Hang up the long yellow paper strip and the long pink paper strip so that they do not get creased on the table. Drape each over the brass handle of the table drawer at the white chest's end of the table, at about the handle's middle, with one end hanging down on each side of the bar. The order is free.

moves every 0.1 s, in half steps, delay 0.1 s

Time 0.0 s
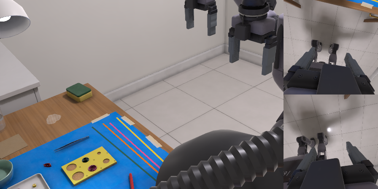C530 R541599515500600500443499582094e573561577 L560599439499600500444499583094e624558409

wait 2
R497500503498504499500
R488500508494510500500
R481500514489516500500
R475502518486520498500
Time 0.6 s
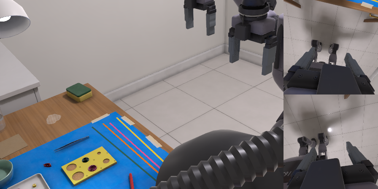C530 R540599516500600498446501584094e572562578 L560599439499600500444499583094e624558409

R471504523482526497500
R463506528478532495500e502540533
R458512530476536495500e501546535
R456518530473538491500e495558535
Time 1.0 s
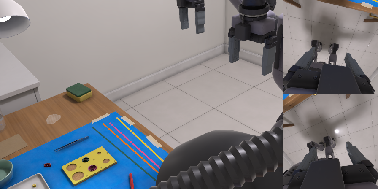C530 R533599521500599484464515592094e572570585 L560599439499600500444499583094e624558409

R449528529471540486500
R447536524470542484500
R446546517471542480500
R445554503473540476500e470584510
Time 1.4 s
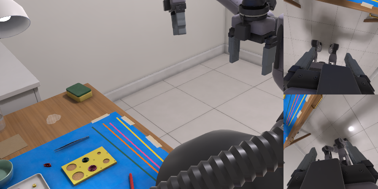C530 R521607528502591460500540591094e568589593 L560599439499600500444499583094e624558409

R444562488474538472500e458586496
R446570469476534469500e455588488
R449572449480530468500e449582471
R454572427486526466500e443576455 Le500500500
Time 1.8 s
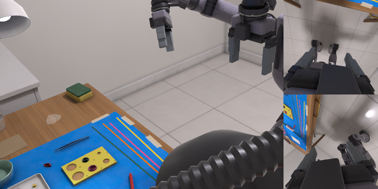C530 R509621523508581441534553578094e558608590 L560599439499600500444499583094e624558409

R460570408490522466500e437562442
R469558390495516470500e436550429
R479552375503514471500e438536419
R488544366510510476500e440518409
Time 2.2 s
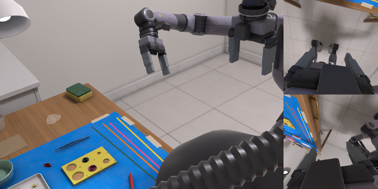C530 R501634505517574435556547568094e548618579 L560599439499600500444499583094e624558409

R497532363513508484500e444502404
R504522363517508490500e449488397
R508512374521508496500e459474399
R511506383523508503500e469462406
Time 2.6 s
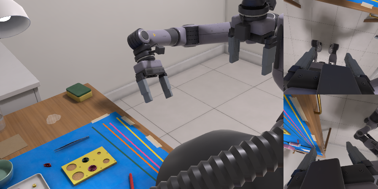C530 R500642472524578443567529568094e533618551 L560599439499600500444499583094e624558409

R509502398524508510500e477452409
R506498416524508514500e486450417
R503492428525510519500e495446422
R498488441521512522500e501444434
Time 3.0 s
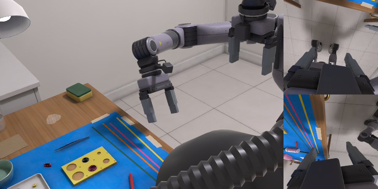C530 R502642453517588456569521569094e530610536 L560599439499600500444499583094e624558409

R493484448521512523500e507444434
R491478458516510524500e511448446
R490476466514510523500e514454454
R487474473513510522500e516458461
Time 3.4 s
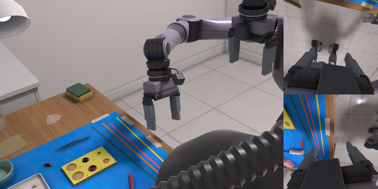C530 R501638441498595470571522566094e531598522 L560599439499600500444499583094e624558409

R487476478509510521500e515464469
R490478483506508517500e513470477
R492482488506506513500e512478481
R494488493503504510500e506486490
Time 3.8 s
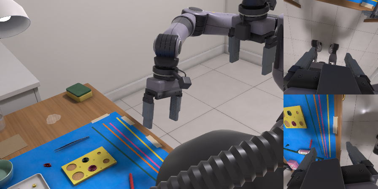C530 R498633436481596478572528563094e534590514 L560599439499600500444499583094e624558409

R497494497
hold
hold
R491522494502500501460
